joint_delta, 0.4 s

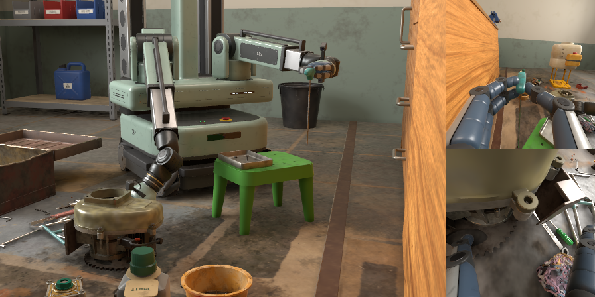R joints 17 59 180 -51 -54 165, 552 -481 36, 4 -67 -74, -89 -36 27, 126, tips 0 -86 140, 12 100 131, -12 99 132. L joints 15 83 51 93 -65 -8, 659 103 468, 64 -77 0, -77 -64 0, 5, tips 0 13 145, 12 -10 145, -12 -8 146. Torso joints 18. Camera 1989 -900 585, -87 45 -21, 46 89 0

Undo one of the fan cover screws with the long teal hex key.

R489490503493498515500t500501501i500502498m500504496 L500500500500500500495t500483492i500517491m500515492
